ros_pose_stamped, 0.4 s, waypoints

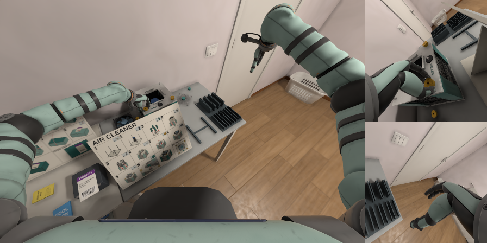R 620 -322 407, -3 0 -100, 84 -54 -3, 69, tips 12 -2 104, 18 80 105, 3 80 105. L 560 208 191, 0 1 -100, -82 57 1, 17, tips 13 -25 104, 18 -56 105, 4 -54 105. Base. Head 0 52. Camera 78 1 705, 61 0 -79, 0 -100 0
right_pose: {position: {x: 0.6200, y: -0.3215, z: 0.4066}, orientation: {x: -0.878, y: -0.478, z: 0.015, w: 0.009}}
right_gripper: {position: 0.0685}
right_thumb: {thumb_x: 0.0121, thumb_y: -0.0015, thumb_z: 0.1040}
right_index: {index_x: 0.0179, index_y: 0.0797, index_z: 0.1053}
right_middle: {middle_x: 0.0033, middle_y: 0.0796, middle_z: 0.1053}
left_pose: {position: {x: 0.5602, y: 0.2080, z: 0.1911}, orientation: {x: -0.466, y: 0.885, z: 0.006, w: 0.001}}
left_gripper: {position: 0.0170}
left_thumb: {thumb_x: 0.0132, thumb_y: -0.0251, thumb_z: 0.1038}
left_index: {index_x: 0.0178, index_y: -0.0558, index_z: 0.1050}
left_middle: {middle_x: 0.0036, middle_y: -0.0536, middle_z: 0.1048}
base: {forward: 0.0000, left: 0.0000, turn_left: 0.000}
head: {pan: -0.001, tilt: 0.899}

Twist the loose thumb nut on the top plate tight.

right_pose: {position: {x: 0.6200, y: -0.3225, z: 0.4063}, orientation: {x: -0.878, y: -0.478, z: 0.013, w: 0.009}}
right_gripper: {position: 0.0686}
right_thumb: {thumb_x: 0.0122, thumb_y: -0.0020, thumb_z: 0.1042}
right_index: {index_x: 0.0180, index_y: 0.0804, index_z: 0.1053}
right_middle: {middle_x: 0.0033, middle_y: 0.0802, middle_z: 0.1053}
left_pose: {position: {x: 0.5612, y: 0.2073, z: 0.1913}, orientation: {x: -0.100, y: 0.995, z: 0.000, w: 0.001}}
left_gripper: {position: 0.0023}
left_thumb: {thumb_x: 0.0149, thumb_y: -0.0417, thumb_z: 0.0982}
left_index: {index_x: 0.0172, index_y: -0.0433, index_z: 0.1010}
left_middle: {middle_x: 0.0036, middle_y: -0.0481, middle_z: 0.1026}
head: {pan: -0.001, tilt: 0.897}
